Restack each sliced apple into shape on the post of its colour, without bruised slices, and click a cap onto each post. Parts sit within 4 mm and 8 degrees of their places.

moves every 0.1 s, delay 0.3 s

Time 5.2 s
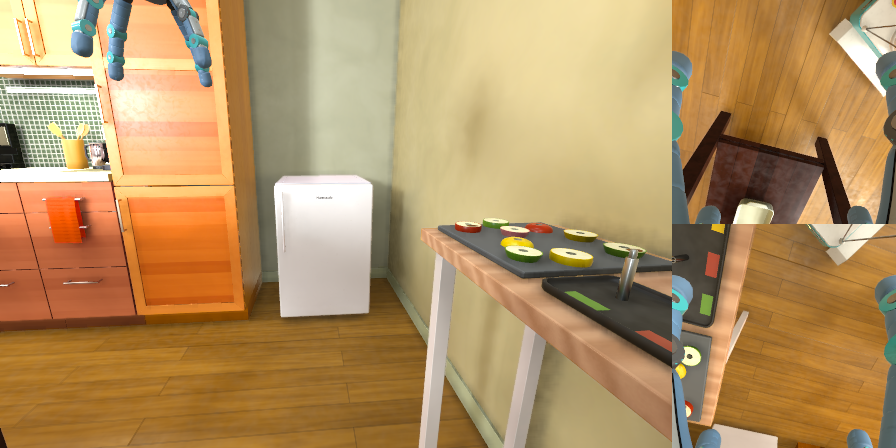C515 R540461301500600501408499539126t500427623i572500623m500572623r428500623e585423243 L446477343499600499592500460126t500573623i573500623m500427623r427500623e392436302 E523514

B501555510
B500557502
L500498499 B499558496
B498558493
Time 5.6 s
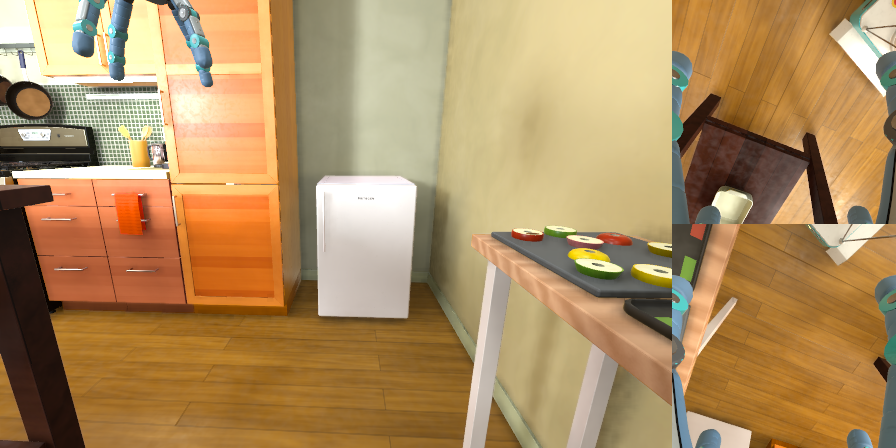C515 R540461301500600501408499539126t500427623i572500623m500572623r428500623e584423246 L446477343499600499592500460126t500573623i573500623m500427623r427500623e391436300 E523514

B499558493
B507558494
B520558486
L502501504 B532558480
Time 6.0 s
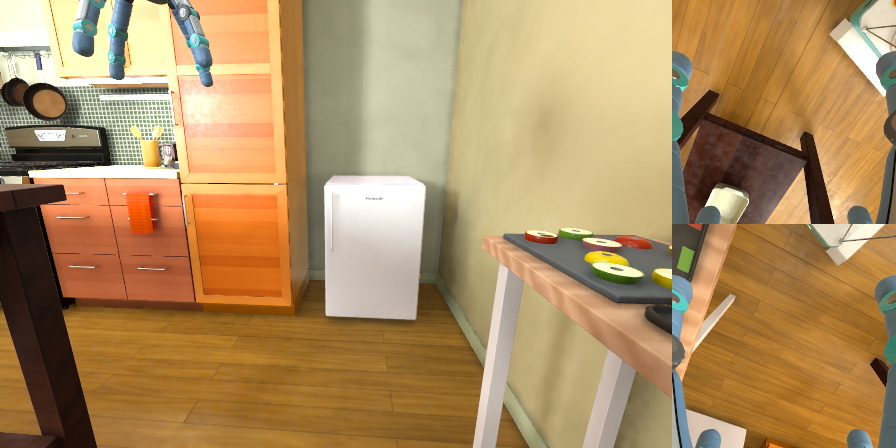C515 R540461301500600501408499540126t500427623i572500623m500572623r428500623e584423245 L447477343499600499592501460126t500573623i573500623m500427623r427500623e391436301 E523514

R504501504 B542557478
B550556478
B556555478
B559553478
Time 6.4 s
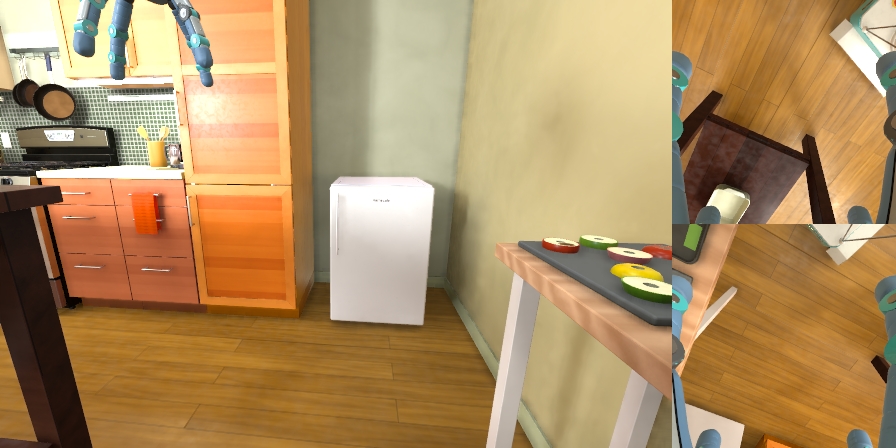C515 R540461301500600501408499540126t500427623i572500623m500572623r428500623e583423243 L447477344499600500592501460126t500573623i573500623m500427623r427500623e390436298 E523514

L501499500 B559552477
B556551477
B550551477
B541550477
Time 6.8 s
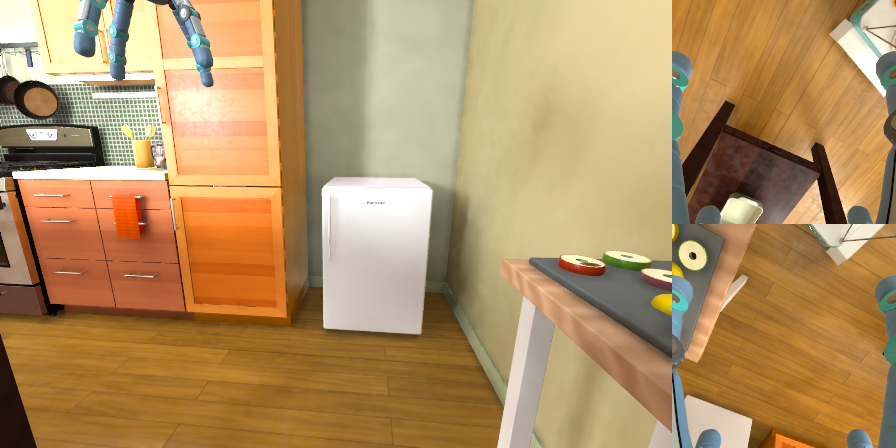C515 R540461301500600501408499539126t500427623i572500623m500572623r428500623e583423242 L447477344499600499592501460126t500573623i573500623m500427623r427500623e390436297 E523514

B531549476
B519549476
hold
B500549471
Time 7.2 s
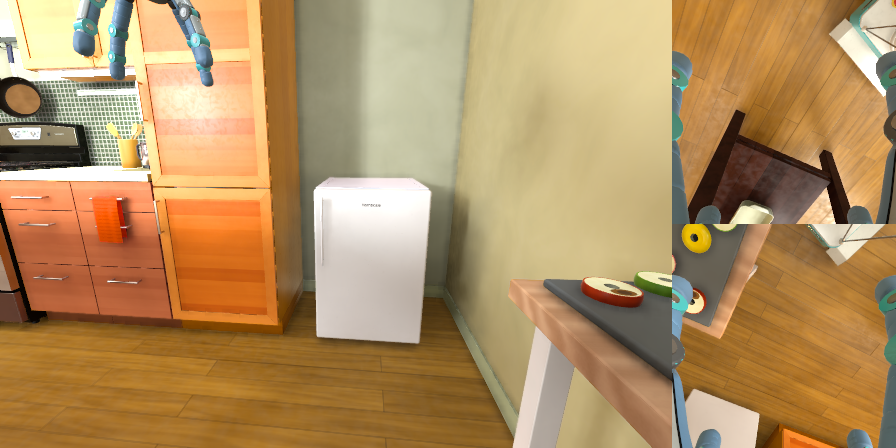C515 R540461301499600500408499539126t500427623i572500623m500572623r428500623e584423243 L447477343499600499592501460126t500573623i573500623m500427623r427500623e390436298 E523514

B497548478
B497546480
B497546473
R500499499 B498545465
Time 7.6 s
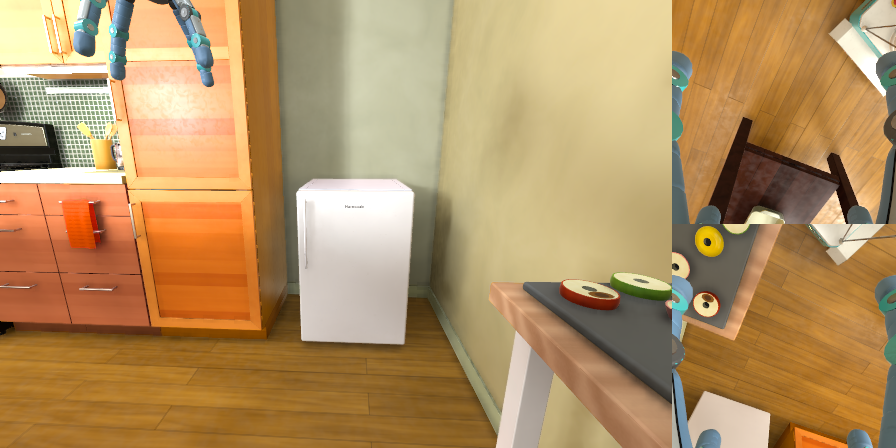C514 R540461301499600501408499539126t500427623i572500623m500572623r428500623e584423246 L447477343499600499592501460126t500573623i573500623m500427623r427500623e391436301 E523514

L501498498 B498543457
L501499500 B498542449
R501499500 B498540442
B498538441
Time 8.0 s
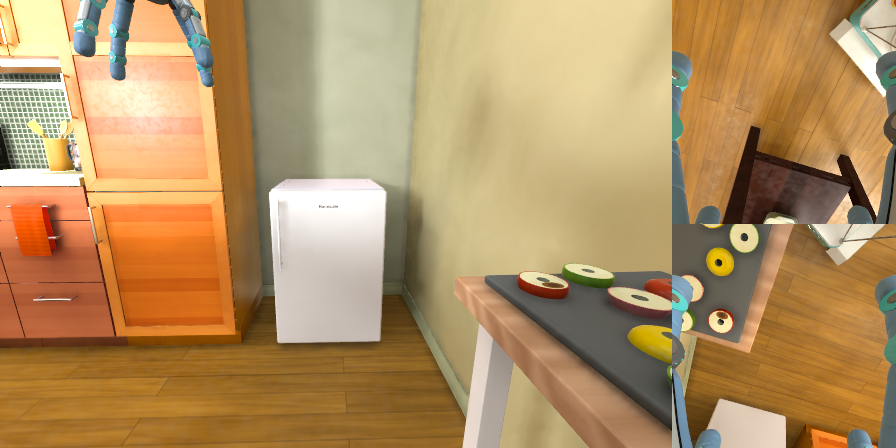C514 R540461301500600501408499539126t500427623i572500623m500572623r428500623e584423247 L447477343499600499592501460126t500573623i573500623m500427623r427500623e390436299 E523514

B498535438
B499533433
L501499500 B501530428
R501499500 B501528421
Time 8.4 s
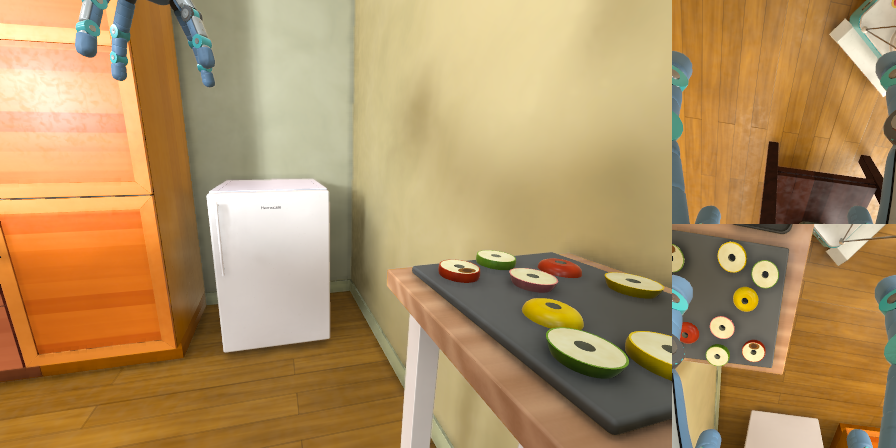C514 R540461301500600501408499539126t500427623i572500623m500572623r428500623e584423248 L447477343499600499592501460126t500573623i573500623m500427623r427500623e389436298 E523514

B501526412
B502523417
R500499499 B503520423
B503517421
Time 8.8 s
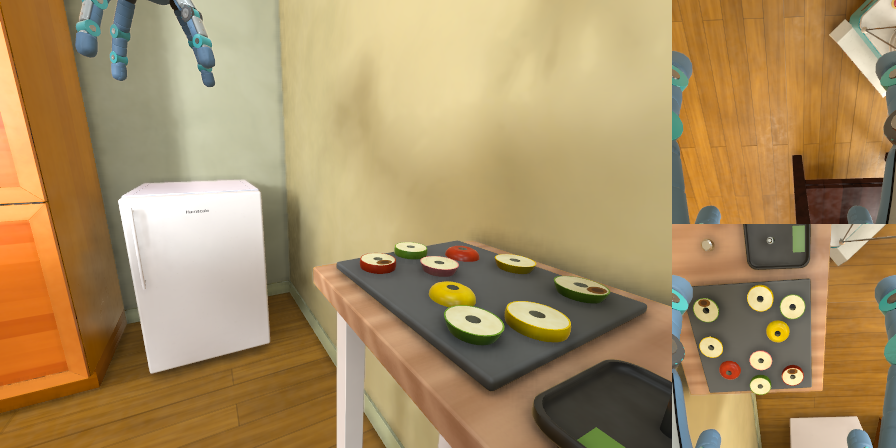C515 R540461301500600501408499540126t500427623i572500623m500572623r428500623e584423249 L447477344499600499592500460126t500573623i573500623m500427623r427500623e389436297 E523514

L501499500 B504515421
B505512426
B505510428
B505507432
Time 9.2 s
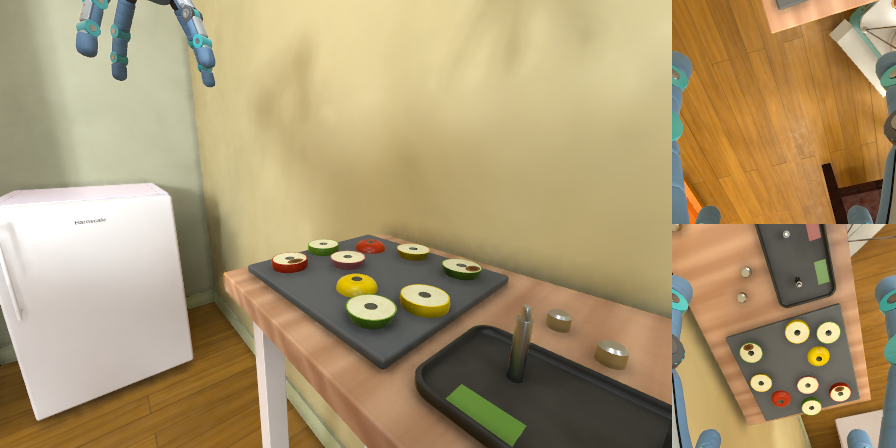C515 R540461301500600501408499539126t500427623i572500623m500572623r428500623e584423248 L447477343499600499592501460126t500573623i573500623m500427623r427500623e389436298 E523514

B505505439
B506503446
B506501453
B505500459
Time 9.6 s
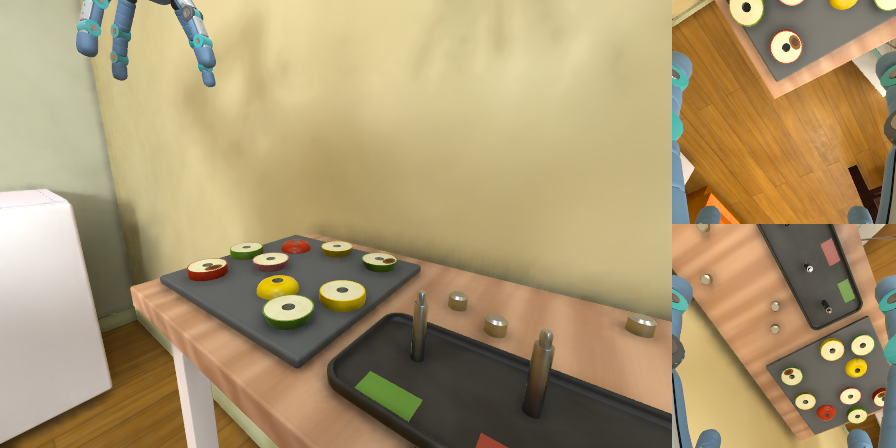C514 R540461301500600501408499539126t500427623i572500623m500572623r428500623e584423247 L447477343499600499592501460126t500573623i573500623m500427623r427500623e390436299 E523514

B504498466
B503497476
B502496485
R498498499 L497498498
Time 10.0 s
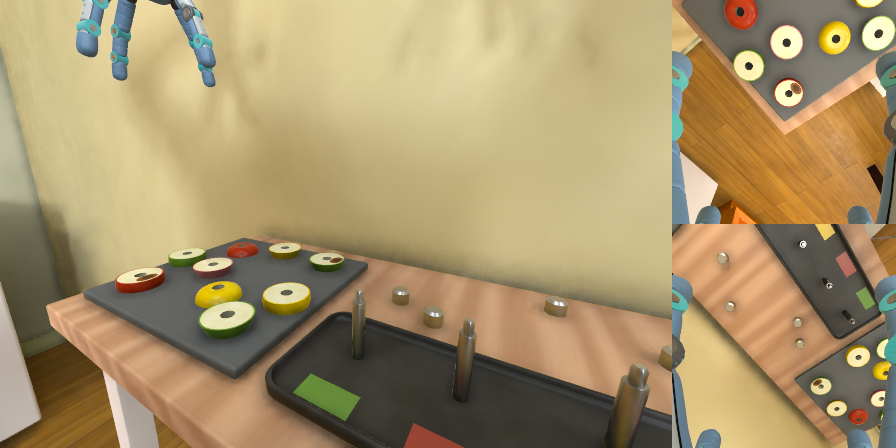C515 R540461301500600501408499539126t500427623i572500623m500572623r428500623e585423245 L447477343499600499592501460126t500573623i573500623m500427623r427500623e392436301 E523514

hold
L499498498
hold
hold
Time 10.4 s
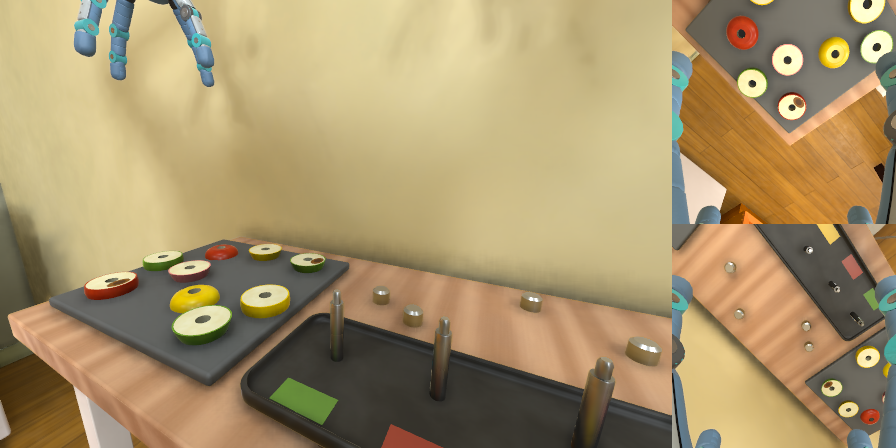C515 R540461301499600501408499540126t500427623i572500623m500572623r428500623e585423245 L447477343499600499592501460126t500573623i573500623m500427623r427500623e391436300 E523514

hold
hold
B500500500 E498501
E481512
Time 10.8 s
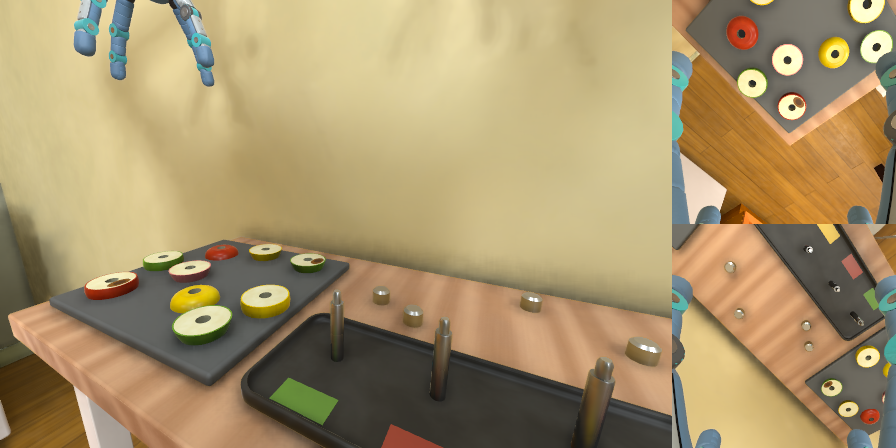C515 R540461301500600501408499539126t500427623i572500623m500572623r428500623e585423245 L447477343499600499592501460126t500573623i573500623m500427623r427500623e391436300 E523514

E453530
E425548
E413556
E423550
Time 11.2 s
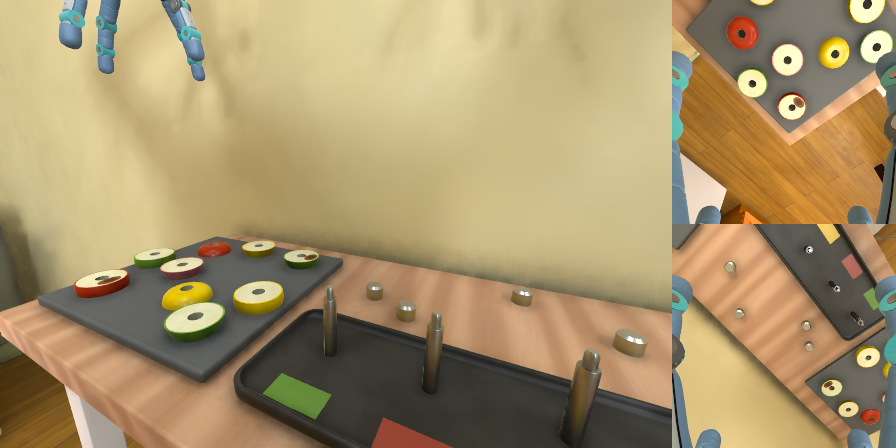C516 R537461303500600501407499536126t500427623i572500623m500572623r428500623e584422249 L442476341499600499593501464126t500573623i573500623m500427623r427500623e388435296 E521516

E450532
hold
hold
hold
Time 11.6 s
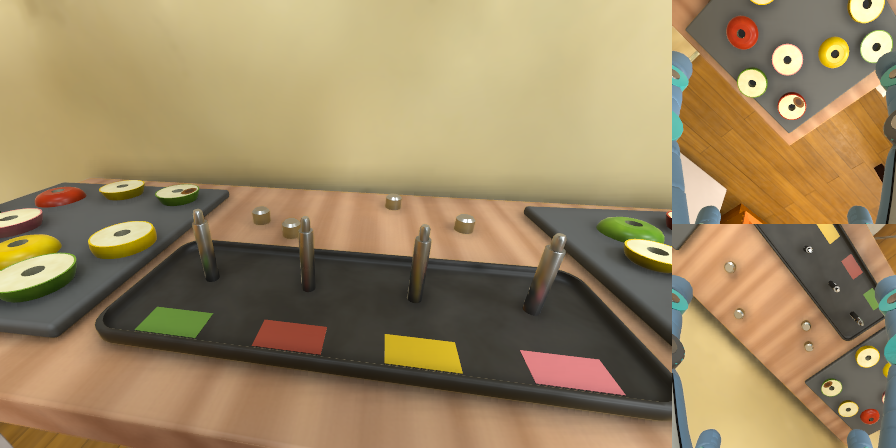C529 R510455311499600501400499503126t500427623i572500623m500572623r428500623e572417276 L407471316499600499600501497126t500573623i573500623m500427623r427500623e371430256 E501528

hold
hold
hold
R505502497500510500500t500505500i495500500m500495500r505500500
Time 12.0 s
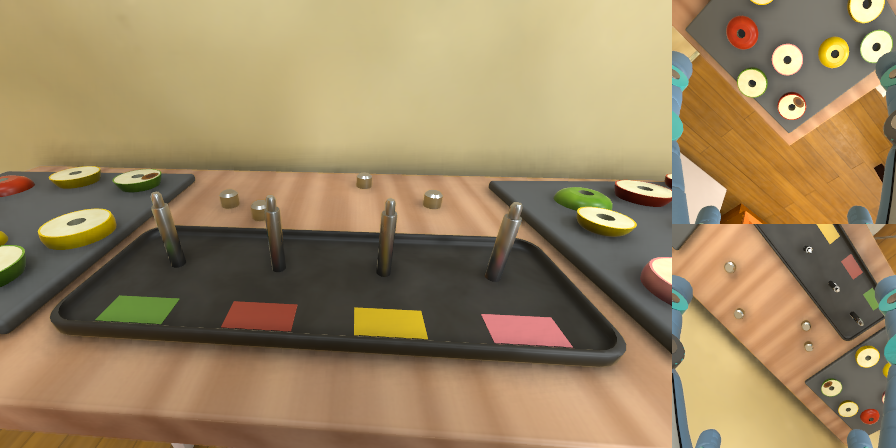C530 R505455312499600500400499497126t500427623i572500623m500572623r428500623e569417280 L403470311499600499600501502126t500573623i573500623m500427623r427500623e370429249 E498530

R512507495500519500500t500512500i488500500m500488500r512500500
R521512492500523500500
R528517488500523500500t500510499i490500499m500490499r510500499
R534521486500523500500t500506500i490500500m500490500r510500500e537497490
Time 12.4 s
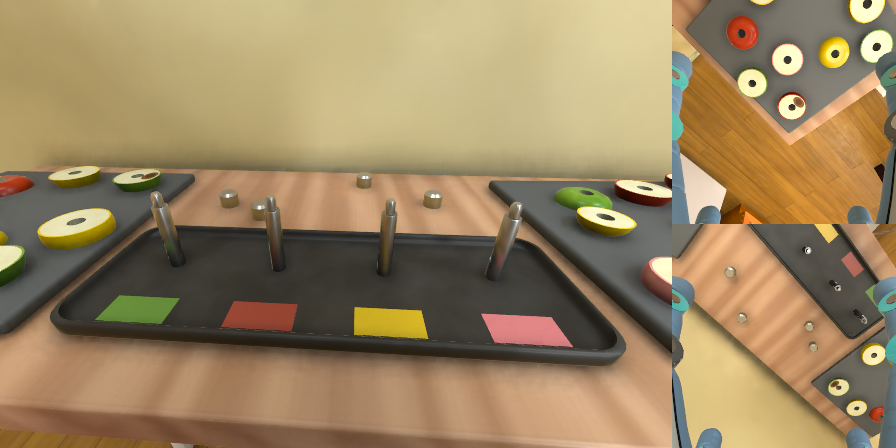C530 R506455312499600500400499503126t500429623i571500623m500571623r429500623e570416280 L403470311500600499600500503126t500573623i573500623m500427623r427500623e370429249 E498530

R537523485500523500500t500505500i489500500m500489500r511500500e538498487
R538524485500523500500t500505500i488500500m500488500r512500500e537501487
R538524485499523499500t500506500i489500500m500489500r511500500e536503487
R538524485499523499500t500507500i489500500m500489500r511500500e535504485
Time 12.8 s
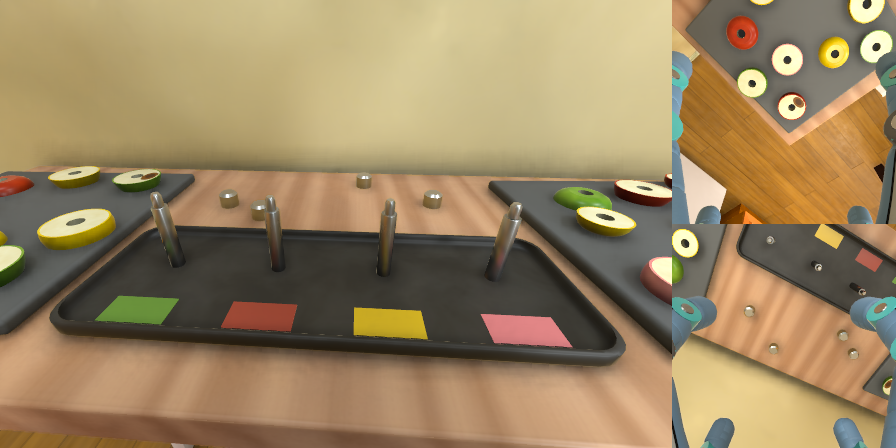C530 R519464307499600501409499541099t500443623i556500623m500556623r444500623e583415277 L403470311500600499600500503126t500573623i573500623m500427623r427500623e370429249 E498530

R537524485500522500500t500508500i488500500m500488500r512500500
R537524485500522500500t500509500i488500500m500488500r512500500
R538524486500523500500t500509500i495500500m500495500r505500500
R538524486500523499500t500511500i495500500m500495500r505500500
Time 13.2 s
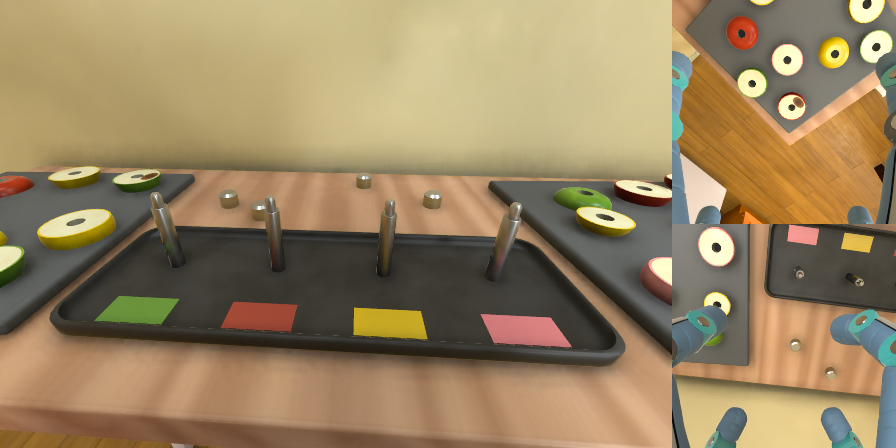C530 R536476301500600501428500570079t500450623i542500623m500543623r458500623e599416270 L403471311500600499600500503126t500573623i573500623m500427623r427500623e370429249 E498530

R537523485500523499500t500506500i498500500m500498500r502500500e529511479
R537523485500523500500t500508498i484500496m500484496r516500496e529512477
R537524485500522500500t500503500i498500500m500498500r502500500
R537524486500522500500t500508498i490500497m500490497r510500497
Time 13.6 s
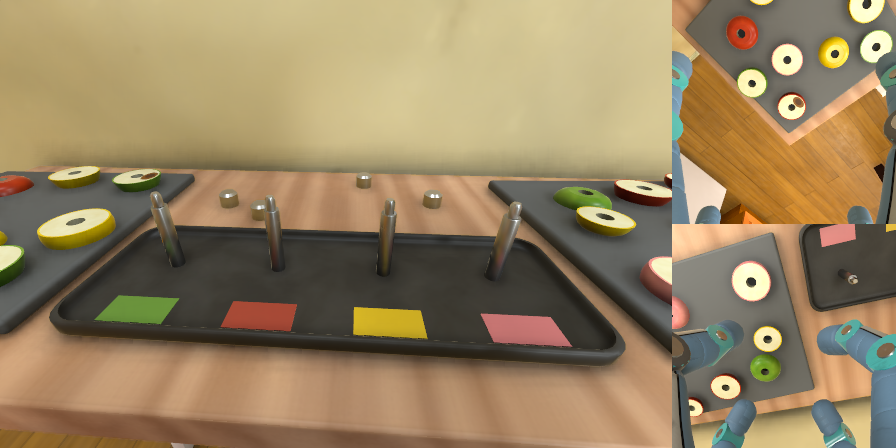C530 R552487295500600501456500590059t500462623i534500623m500534623r466500623e614421263 L403470311500600499600500503126t500573623i573500623m500427623r427500623e370429249 E498530

R537524486499523500500t500502501i506500501m500506501r494500501
R537524485499523499500
R537524485500523499500
R537523486500522500500
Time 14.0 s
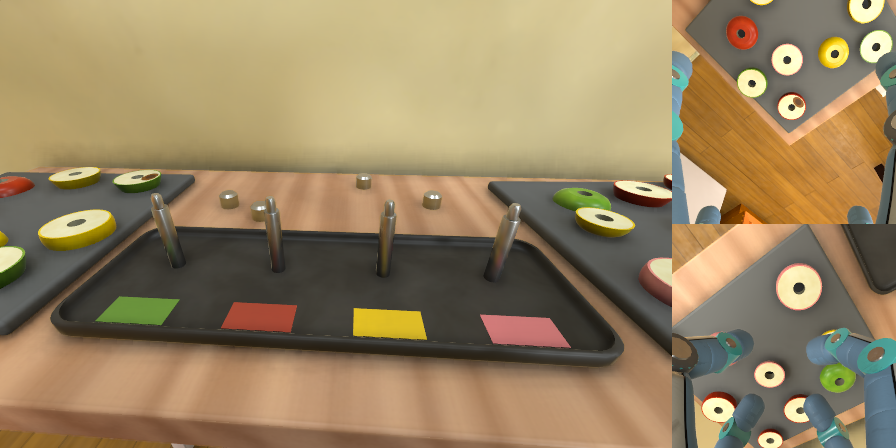C530 R569498289500600501490499599043t500469622i526500622m500526622r474500622e627428252 L403471311500600499600501503126t500573623i573500623m500427623r427500623e370430249 E498530

R537523486500522500500
R537524486500523499500
R536524486500523499500
R534522487500522500500
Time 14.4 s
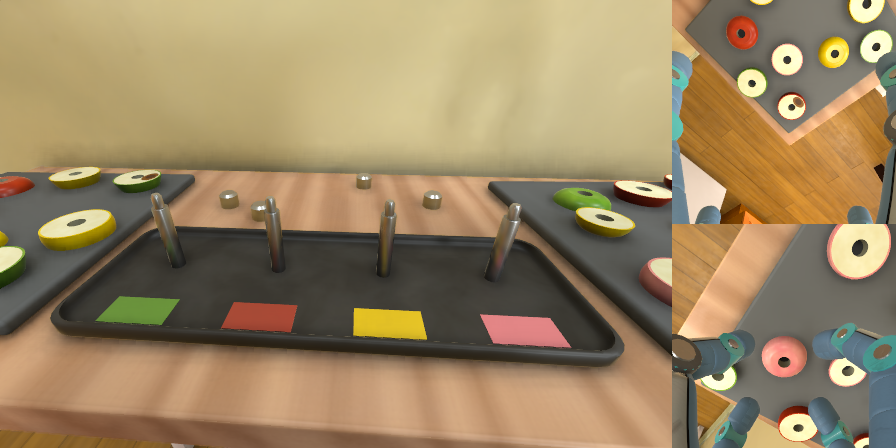C530 R585509283499600500524500597050t500468623i532500623m500532623r468500623e638440238 L403471311500600499600500503126t500573623i573500623m500427623r427500623e370430249 E498530

R530519489500522500500
R522514491500523499500
R514508494500521499500
R507503497500513500500
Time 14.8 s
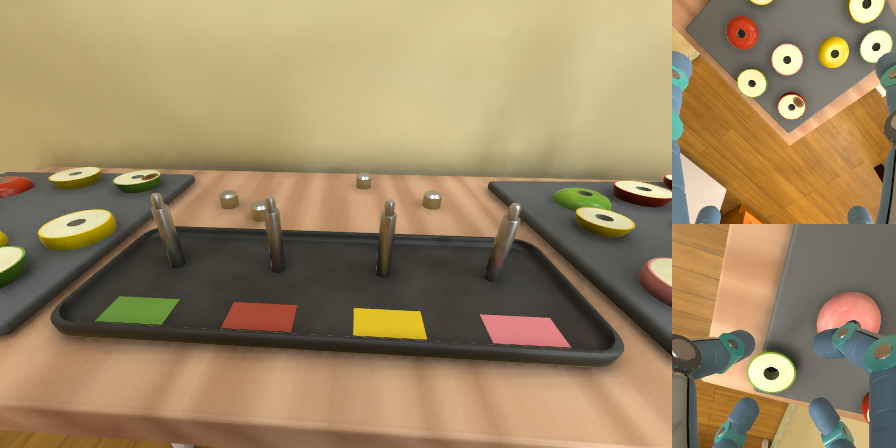C530 R601520277499600500556500583050t500468623i532500623m500532623r468500623e644451222 L403471311500600499600501503126t500573623i573500623m500427623r427500623e370430249 E498530

hold
hold
hold
hold
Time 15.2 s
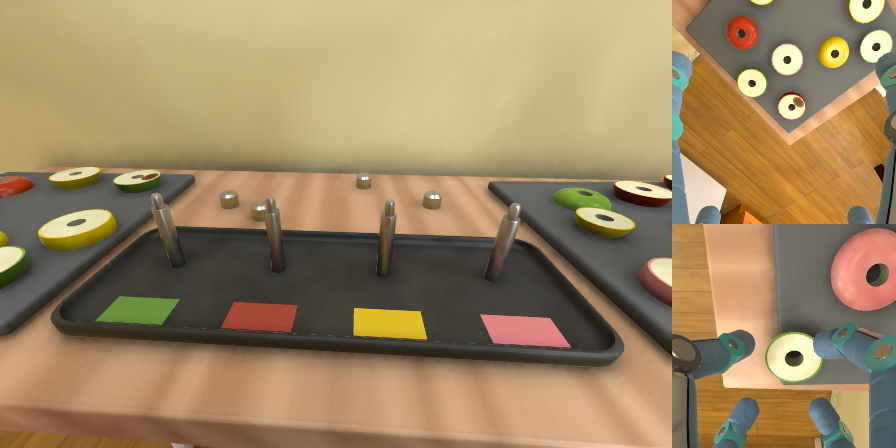C530 R606524274500600500575500566050t500468623i532500623m500532623r468500623e644454215 L403471311499600499600501503126t500573623i573500623m500427623r427500623e370430249 E498530

hold
R500498500
hold
R500498499
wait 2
R501501501
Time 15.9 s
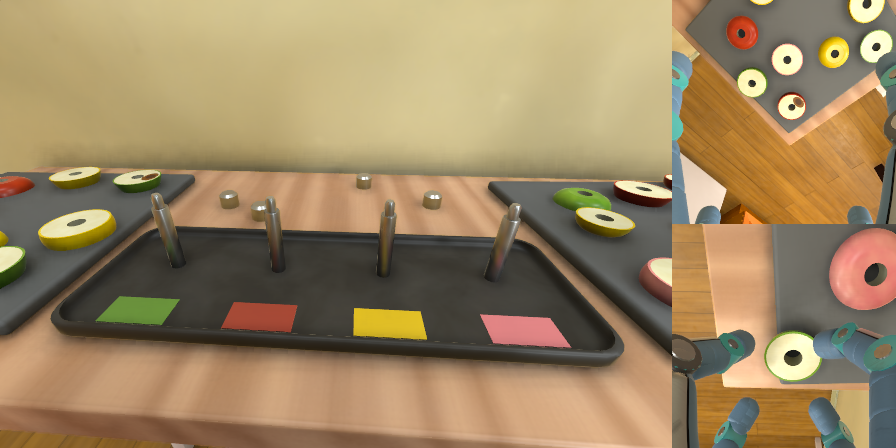C530 R606524275500600500575500567050t500468623i532500623m500532623r468500623e644454215 L403471311499600499600501503126t500573623i573500623m500427623r427500623e370430249 E498530

R502504502
R503506503
R503507503
R502508501
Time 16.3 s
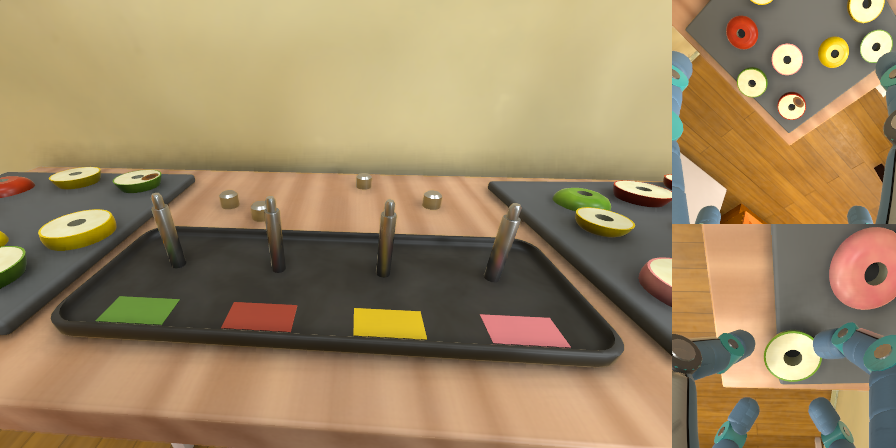C530 R607524275500600500575500567050t500468623i532500623m500532623r468500623e644454215 L403471311499600499600501503126t500573623i573500623m500427623r427500623e370430249 E498530

R500509500
R500510500
R500509500t500505500i497500500m500497500r503500500
R500506499i496500500m500496500r504500500
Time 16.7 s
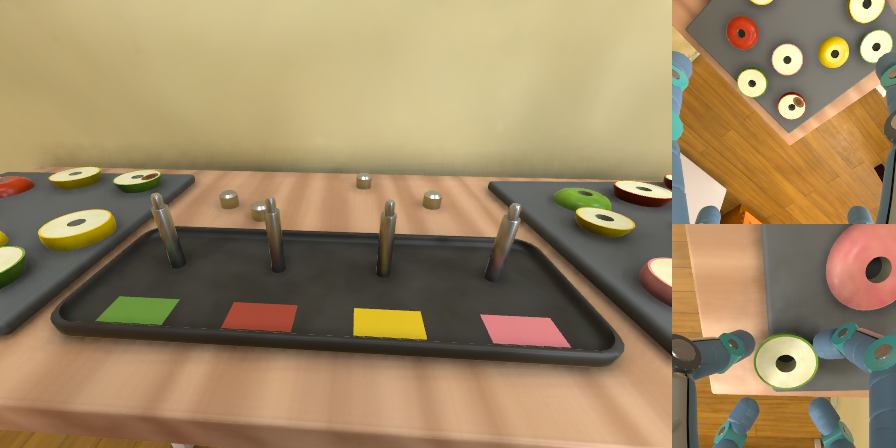C530 R608528276500600500575500567050t500468623i532500623m500532623r468500623e644453217 L403471311499600499600501503126t500573623i573500623m500427623r427500623e370430249 E498530

R500502499t500506500i496500500m500496500r504500500
Rt500505500i496500500m500496500r504500500
Rt500505500i496500500m500496500r504500500
Rt500501499i496500500m500501500r504500500
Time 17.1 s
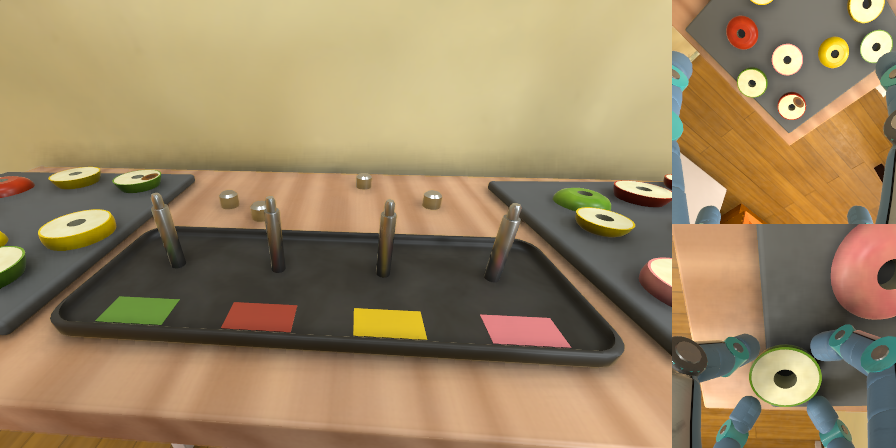C530 R608532276500600500575500567044t500472623i529500623m500529623r471500623e644452219 L403471311499600499600501503126t500573623i573500623m500427623r427500623e370430249 E498530

R500498500t500500499i501500500m500501500r504500500
R500491500t500503499i498500499m500497499r502500499
R498484500t500505499i496500499m500495499r503500499
R485479504i495500499r502500499
